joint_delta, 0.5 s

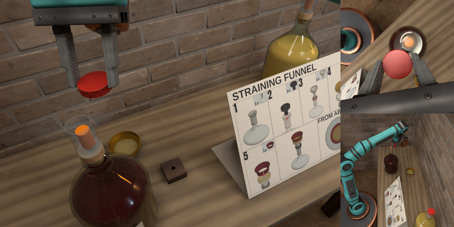R joints -20 -1 83 19 109 64, 535 250 427, -29 23 -93, 63 78 -1, 48. Camera 236 294 619, 63 -34 -70, -54 -84 -7

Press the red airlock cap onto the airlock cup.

R452504515511464542494
